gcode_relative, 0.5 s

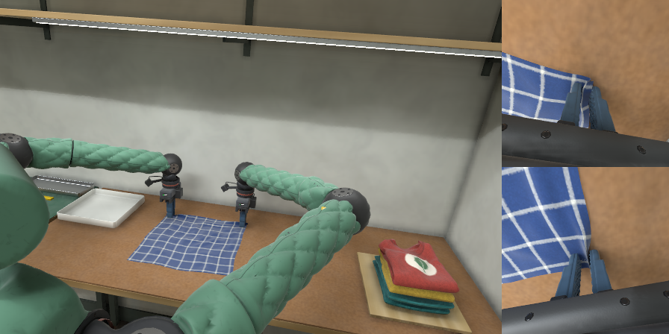R 898 -288 13, -1 0 -100, 100 -5 -1, 14. L 906 4 13, -1 0 -100, 100 -4 -1, 13. Base. Camera -257 -395 680, 93 7 -35, 11 -99 7

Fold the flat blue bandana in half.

T1 G91 G1 X-4.2 Y0.1 Z-0.1 A0.0 B0.0 C0.0 S5.8
T2 G91 G1 X-5.2 Y0.4 Z0.0 A0.1 B0.1 C0.0 S4.5
